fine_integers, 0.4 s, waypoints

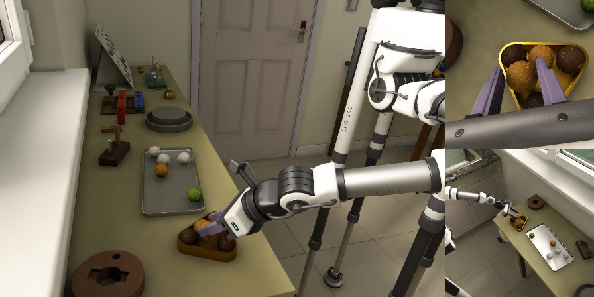R 727 -104 875, 29 -67 -68, -92 -39 -1, 39. Camera 1079 306 1352, -59 -65 -48, -76 65 6
72672,-10434,87482,21160,-14040,9271,3924

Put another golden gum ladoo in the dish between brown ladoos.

72760,-10556,84719,21151,-14037,9274,3737
